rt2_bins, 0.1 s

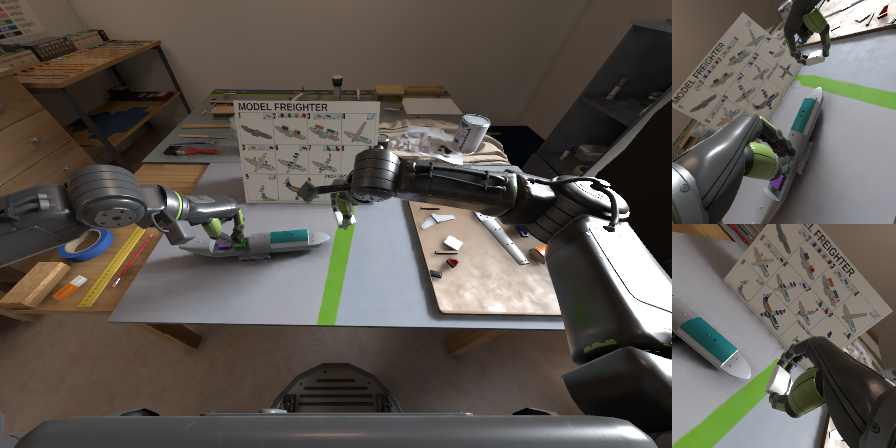R 470 -15 132, 0 1 -100, 97 25 0, 37, tips 15 20 124, 24 73 126, 6 71 125, -10 43 56, -22 41 51. L 396 222 142, 0 -1 -100, -84 54 -1, 0, tips 15 -41 124, 24 -49 125, 6 -50 125, -10 -41 61, -21 -40 55. Base. Head 0 49. Camera 99 1 534, 65 0 -76, 0 -100 0

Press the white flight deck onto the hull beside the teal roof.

0 128 145 124 129 128 120 195 128 128 128 128 128 128 128 128 128 128 128 128 128 128 128 128 128 128 127 128 128 255 128 128 128 128 128 128 128 128 128 128 128 128 128 128 128 128 128 128 128 128
